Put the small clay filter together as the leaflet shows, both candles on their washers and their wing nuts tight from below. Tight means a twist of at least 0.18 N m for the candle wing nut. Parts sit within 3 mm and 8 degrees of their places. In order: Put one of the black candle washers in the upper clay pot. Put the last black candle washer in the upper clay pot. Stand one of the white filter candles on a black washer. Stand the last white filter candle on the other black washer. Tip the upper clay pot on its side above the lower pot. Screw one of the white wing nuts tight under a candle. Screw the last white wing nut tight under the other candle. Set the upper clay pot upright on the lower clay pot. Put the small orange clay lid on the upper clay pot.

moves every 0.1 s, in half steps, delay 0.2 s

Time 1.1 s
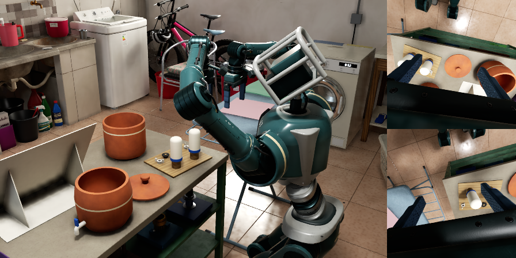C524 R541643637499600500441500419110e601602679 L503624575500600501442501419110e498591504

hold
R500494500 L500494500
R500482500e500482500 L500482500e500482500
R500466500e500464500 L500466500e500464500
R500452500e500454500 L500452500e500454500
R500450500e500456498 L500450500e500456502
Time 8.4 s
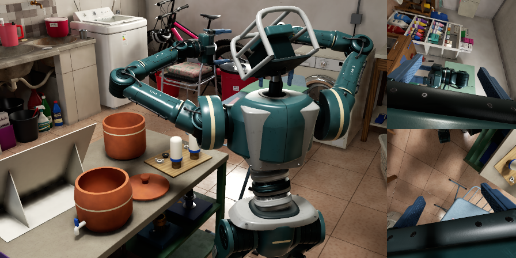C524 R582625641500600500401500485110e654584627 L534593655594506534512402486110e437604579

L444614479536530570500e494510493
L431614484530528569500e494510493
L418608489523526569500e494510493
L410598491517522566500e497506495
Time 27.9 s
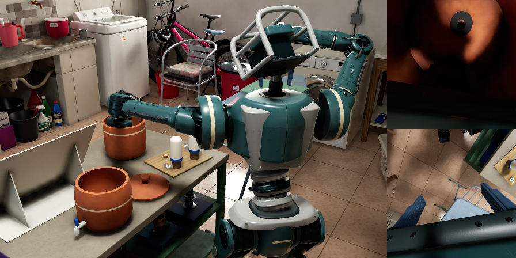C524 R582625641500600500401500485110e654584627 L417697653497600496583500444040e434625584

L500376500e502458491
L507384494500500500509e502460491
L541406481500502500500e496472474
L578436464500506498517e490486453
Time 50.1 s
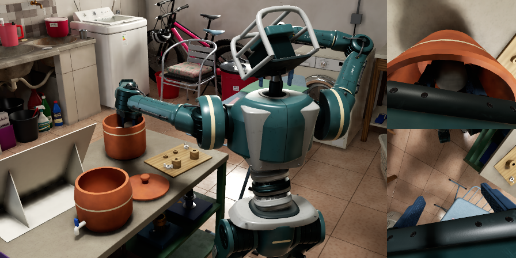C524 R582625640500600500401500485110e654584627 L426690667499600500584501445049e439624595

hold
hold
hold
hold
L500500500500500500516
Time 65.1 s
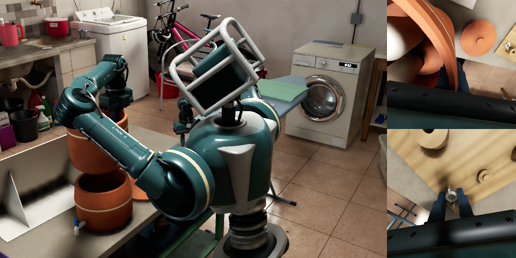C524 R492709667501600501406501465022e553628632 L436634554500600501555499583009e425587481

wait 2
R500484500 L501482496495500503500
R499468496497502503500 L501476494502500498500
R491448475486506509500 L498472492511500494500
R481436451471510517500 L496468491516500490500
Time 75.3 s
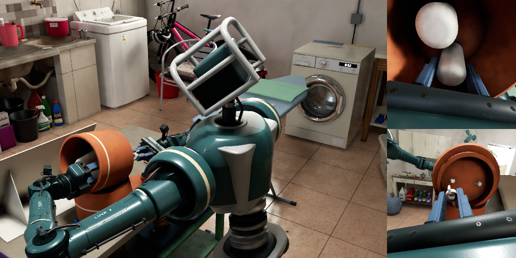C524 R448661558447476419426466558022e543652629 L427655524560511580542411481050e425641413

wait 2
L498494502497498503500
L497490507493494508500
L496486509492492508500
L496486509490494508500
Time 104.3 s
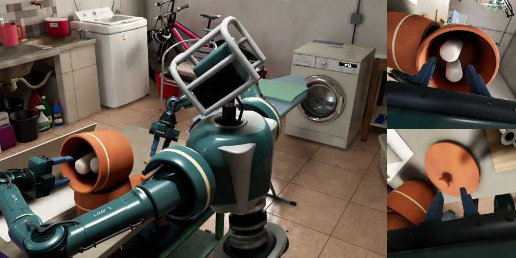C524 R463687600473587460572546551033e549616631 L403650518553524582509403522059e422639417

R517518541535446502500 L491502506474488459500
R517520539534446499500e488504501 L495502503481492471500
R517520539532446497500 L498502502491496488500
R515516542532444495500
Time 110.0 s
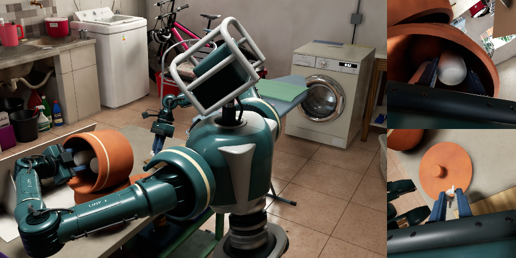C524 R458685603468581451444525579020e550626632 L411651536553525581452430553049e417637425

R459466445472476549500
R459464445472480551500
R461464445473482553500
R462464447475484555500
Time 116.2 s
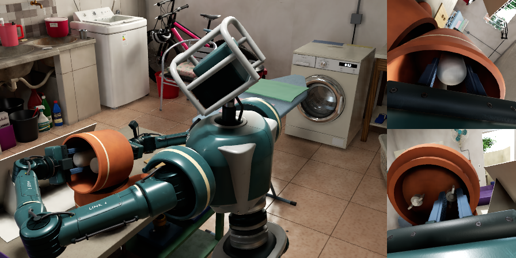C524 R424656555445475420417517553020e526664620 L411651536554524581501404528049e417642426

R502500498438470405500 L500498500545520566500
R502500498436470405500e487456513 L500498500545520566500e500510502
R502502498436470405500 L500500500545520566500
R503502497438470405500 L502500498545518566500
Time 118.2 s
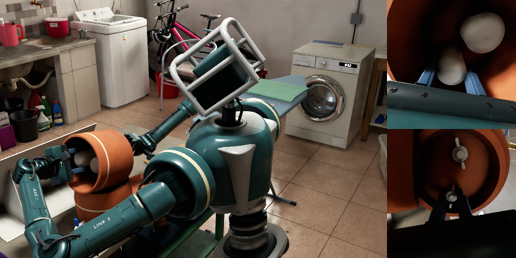C524 R424656554446475419534406507020e511628622 L411651536553524581510593465048e420658430

hold
hold
R501502504502502502510
R501502504502502502509
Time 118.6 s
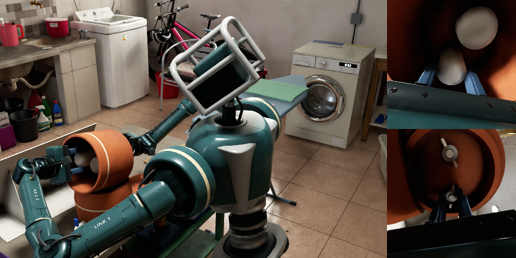C524 R424656554447475419529405510020e511628622 L411651536553524581507594467048e420659430

hold
R500498498
R502498500
R506502509
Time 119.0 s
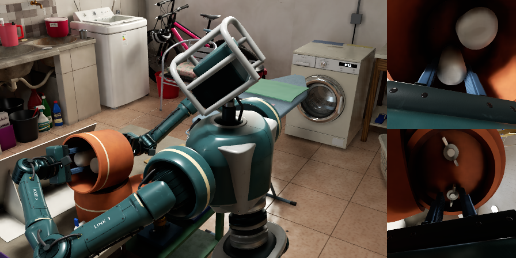C524 R424657554446475420530405509029e511628622 L411651536553524581507594467048e420658430

R512504518e517510511 L503498497
R515506521e521512512 L503498497500500500500
R514506519506502507500e523512511 L504498499494498493500
R508504510524510536500e514516507 L504498499473488459500
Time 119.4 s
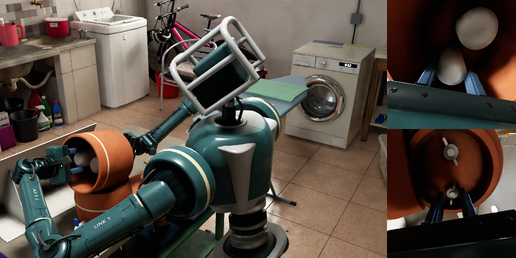C524 R425657556446475420530405509029e513629623 L411651535553524581508594467048e420658430

R503500503543518564500 L502498500451480427500
R500498500552522579500 L502496500439476411500
R500498500554524580500 L500496500439474409500
R500500500554524580500 L500498500439474409500
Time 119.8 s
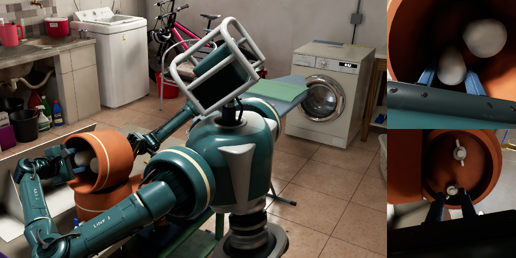C524 R427658559446475419558420486029e518634625 L412651535553525581543575449048e419655428

R500500500554522580500e511522502 L498498500439474409500e494472493
R500500500555524582500 L498498500439474409500
R500498500555524582500 L500498500439472409500
R500500500553524581500e510524500 L500500500439472409500
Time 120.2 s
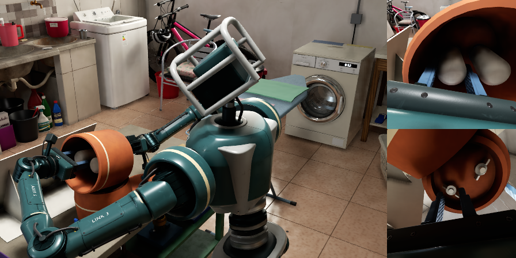C524 R427658559446476419584477451029e521639626 L411650536553525581583504444048e418649427

R500498500552522579500 L498500500439474411500
R500498498554522580500 L498500500439474409500
R500500500554524580500 L500500500439474409500
R502500500553524581500 L500500500439474411500
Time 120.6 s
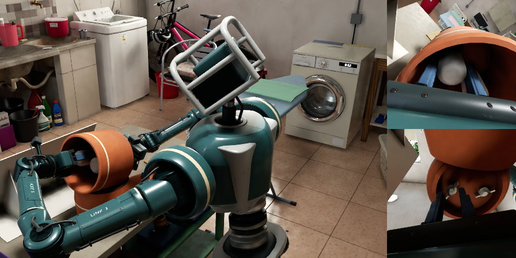C524 R427658559446476419566547442029e523645626 L411650536553524581568431476048e417645426

R502498500552524579500 L502502498439474411500
R500498500553524581500e509526496 L502502498437472409500
R500498500553524583500 L502500498437474409500
R500500498553524581500 L502500498439474411500e496478501
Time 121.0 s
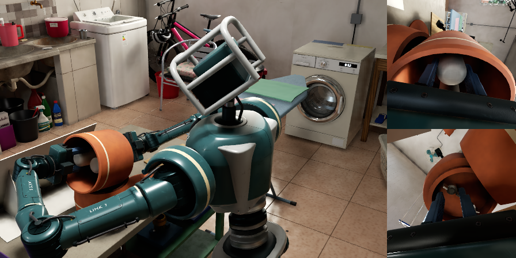C524 R427658559446476419522588459029e525650625 L411651536553524581518403517048e417642426

R502500500554524580500 L502500498439474407500
R502498498554524580500 L502500498439474407500
R500498500553524581500e508526492 L502500500439474409500
R500500500553524581500 L502500500437474409500
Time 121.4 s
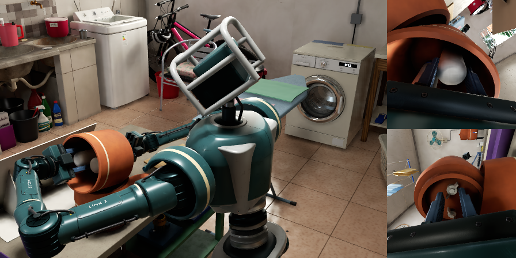C524 R427658559446476419455589504029e528658624 L411651535553524581443439555048e417637425

R502500500553524581500 L502500498439474411500
R502500498554524580500 L502500498439472409500e498474500
R500498500549522573500 L502498498445476418500
R500498500528514545500 L502498500465486450500
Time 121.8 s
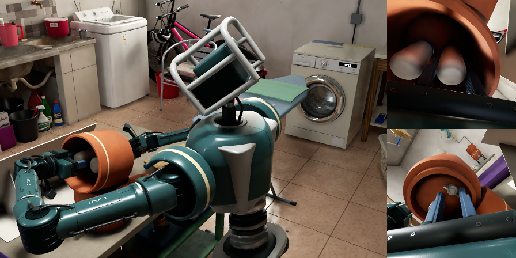C524 R427658559446475419421548538029e529663622 L411651535553524581416505554048e416634425

R500502500509504514500 L502500500
hold
hold
R498500500478490466500
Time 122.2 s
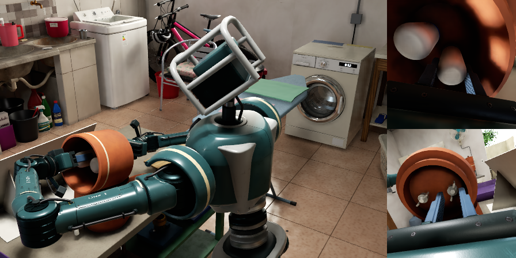C524 R427658559446475419416508554029e530667620 L412651535553525581421549536048e416631425

R496502499460482439500
R492500493469486454500
R490496482488494482500e484490501
R487492476
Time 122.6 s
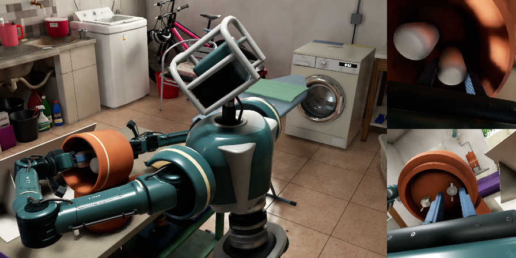C524 R427658559446476419418539543029e528664621 L412651535553524581421549537048e416631425

R487492476500500500500
R491496486
R497498495500500500483
hold
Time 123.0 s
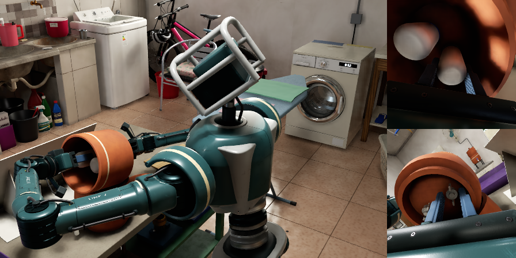C524 R424657554446476419419543541029e525664620 L412651535553524581421549537048e416631425

hold
hold
R500500500497498495500 L502500500503502505500
R500500500479492470500 L500500500524512536500
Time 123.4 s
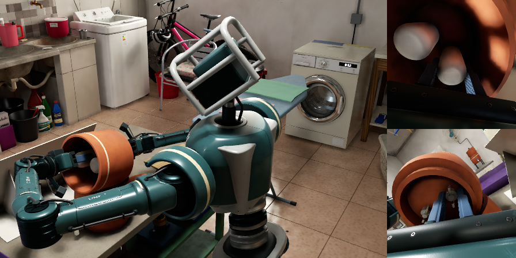C524 R424657554446476419419543541022e525664620 L412651535553524581421549537048e416631425

R500500500460484441500 L500500500548522569500
R500500500451478427500 L500500500558528586500
R500500500449476425500e490466510 L500500500560528587500
R500500500449476425500 L500500500560528587500
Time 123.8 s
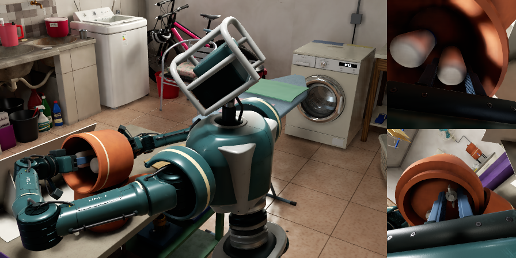C524 R424657554445476420434571524022e524660621 L411651535552524582415510552048e417634425

R500500500449476425500 L500498500560530587500
R500500500449476425500 L500498502561530589500
R500500500449476425500 L500498502560528587500e500512502
R502500500450476423500 L500498500561528589500
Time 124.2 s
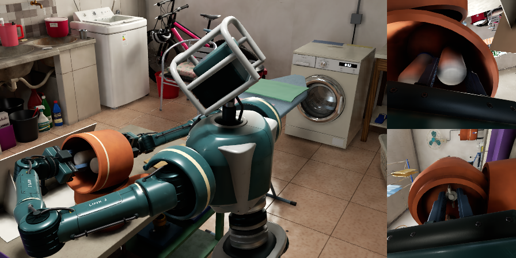C524 R424656554446476420475596488022e522655623 L411651535553525581439444556048e417637425

R500500498450476423500e487466505 L500496500561528589500
R500502500453478424500 L500498500560528587500
R500502500450476423500 L500498500561528589500
R502502500452476422500e484464501 L502498500561528589500
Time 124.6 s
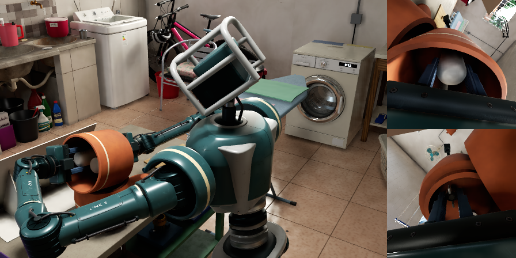C524 R423656554446474420531582453022e520650624 L411651536553524581501404528048e417641426

R502502500450476423500 L502496500561528589500
R500502500450476423500 L502496500561528589500
R500502500453476424500e485466499 L502496500560528587500e503518503
R500502500452476422500 L502498498562528587500
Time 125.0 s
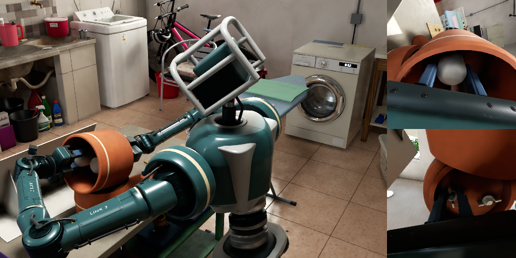C524 R423656554446475420574530440022e518643624 L411651536553525581563425482048e417645426

R500502500450478423500 L502498498562528587500
R500502500450478423500e485472495 L502498498562528589500
R500502500450478423500 L503498497562528589500
R498502500450480423500 L503498497562528587500
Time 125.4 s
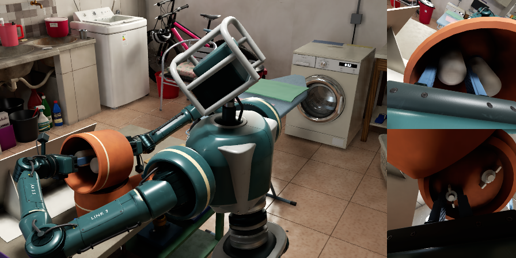C524 R423656554447475419581457460022e514636624 L411651536553525581584502445048e419651427

R498504502450480421500 L503498497561528589500e503520505
R500504502450480423500e489472496 L503498497560528587500
R500502502455480426500 L503498497557528582500
R500502502473488453500 L502498498536518551500
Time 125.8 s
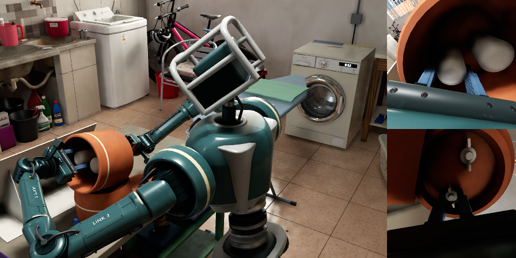C524 R423656553447474419546411498022e511631622 L412651535552525582546573449048e420656428

L503498497514508519500
R500504502
L502498498
hold
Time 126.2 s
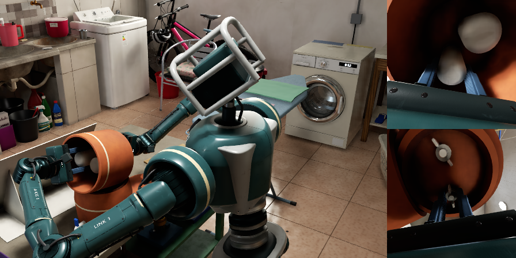C524 R423656553447475419520403517022e511629622 L412651535552525582514592463048e420658429

R500500500500500500500
hold
hold
hold
R500500500500500500500
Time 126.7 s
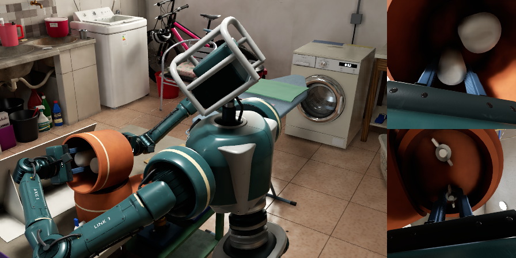C524 R423656553447475419519404518022e510629622 L412651535553525581514592463048e420658429

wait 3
R500500500500500500510
R500500500500500500507
R502500500
R506502507502502500500
R512506516
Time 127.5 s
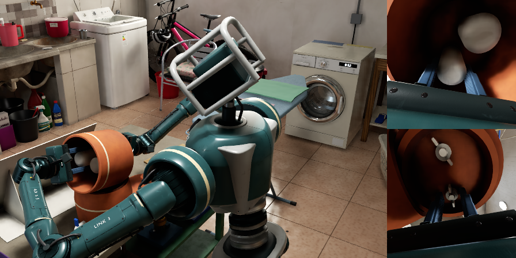C524 R423656553447475419519403518029e510629622 L412651535553525581515592463048e420658429

R515508521
R515508523502502502500e521508512 L502500500499500496500
R509504514518508527500e523522511 L502500500481492469500
R503500505540516561500 L502498500457482436500
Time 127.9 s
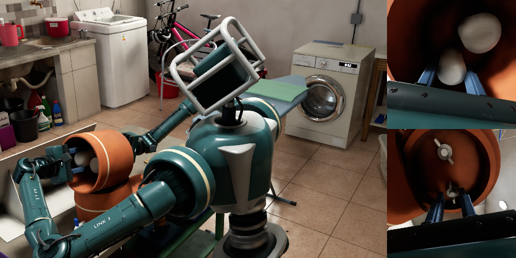C524 R425657556446475419519403517029e513629623 L412651535553525581515592463048e420658429

R500500502553522581500 L502496500443478416500
R502500500555524582500 L500498502442476412500
R502500500555524582500 L500498502441474410500
R500498500555524584500e513522503 L500498500439474411500
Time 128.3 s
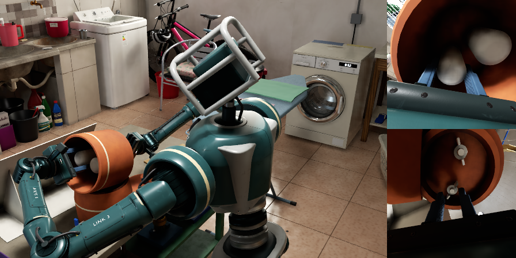C524 R426658558446475419553416490029e517634625 L412650535553525581552566446048e419655428

R500498500555524582500 L500498500440474413500
R500498498555524582500 L500500500439474411500
R502500500555524582500 L500500500439474411500e495472495
R500500500555524582500 L500500500442476412500
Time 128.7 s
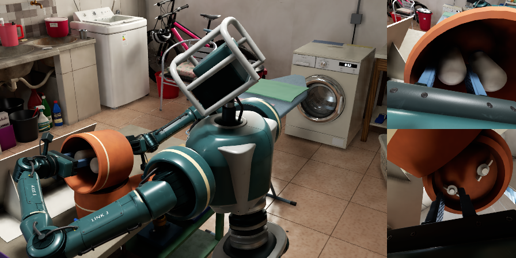C524 R426658558446476419584481450029e521642626 L411650536553525581585484450048e418649427

R500500500555524584500e510528498 L500500500439474411500
R500498500555524584500 L500500498439474411500
R500500500555526582500 L502500498439474411500
R502500500553524583500e511528495 L502502500440476413500
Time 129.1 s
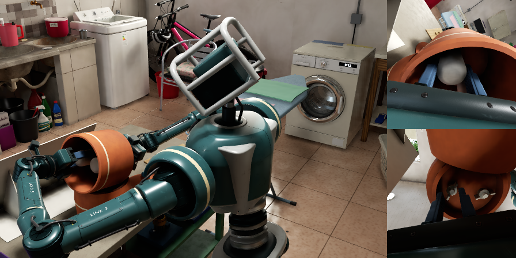C524 R426658558447476419563552443029e523648625 L411650536553524581558420487048e417644426

R502498500555524582500 L502500500440476413500
R500498498555524582500 L502500500439474411500
R500500498555524582500 L502500498439474411500
R500500500555524584500 L502500498441474410500
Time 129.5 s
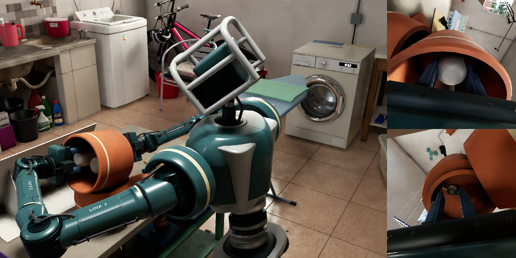C524 R426658558446476419508594467029e526654624 L411651536553525581495405532048e417640426

R500500500553524583500e508528492 L502500498442474412500
R500498500553526583500 L502500498440474413500
R500498500555526582500 L502500498440476413500
R500500500555524582500 L502500498440476413500e498478500
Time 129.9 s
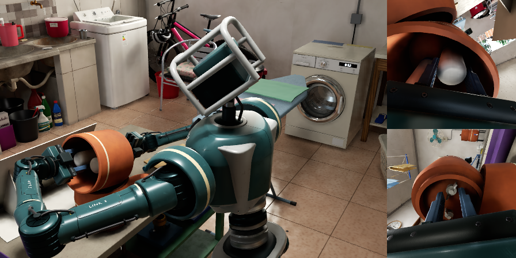C524 R426658558446476419448585509029e527661622 L411651535552524582434450557048e417637425

R500498498555524584500 L502500500439474411500
R502498498553524581500 L503500497440474413500
R502500500537516555500 L502500498458482440500
R500500500515506523500 L502500500482494475500
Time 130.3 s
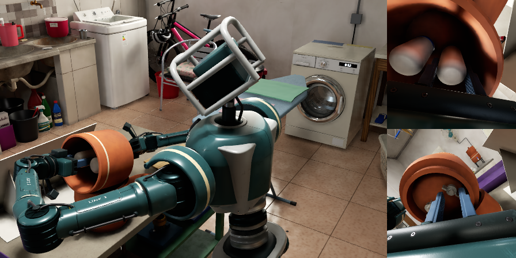C524 R426658558446476419417530547029e529668619 L412651535553524581416526547048e416633425

hold
hold
R494498491e492494502
R488494482
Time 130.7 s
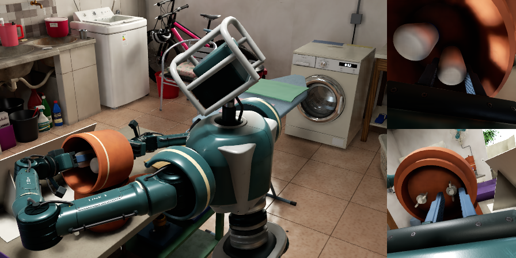C524 R426658558446476419416509553029e529669618 L412651535553524581420547537048e416632425

R485492477
R487494478
R491496486
hold
